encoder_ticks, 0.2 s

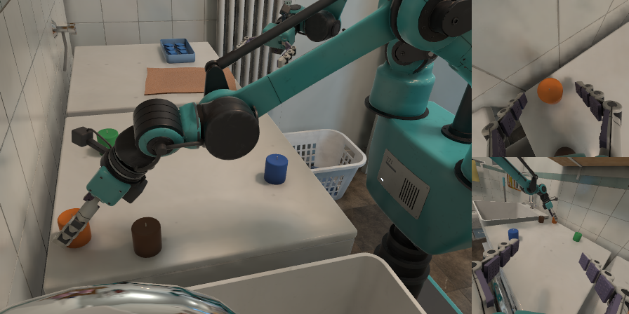R joints 58 28 162 76 102 88, 404 -318 175, 69 68 -24, 70 -72 -1, 116. L joints -2 59 120 17 55 153, 863 83 51, 56 -26 -79, -41 -91 1, 98. Torso joints 140. Camera 769 659 534, -26 -80 -54, -96 28 5
2710,2370,3894,2913,3210,3045,116,2022,2724,3411,2240,2675,3784,98,140

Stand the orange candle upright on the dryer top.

2711,2370,3895,2913,3211,3045,116,2018,2766,3415,2237,2674,3790,98,140
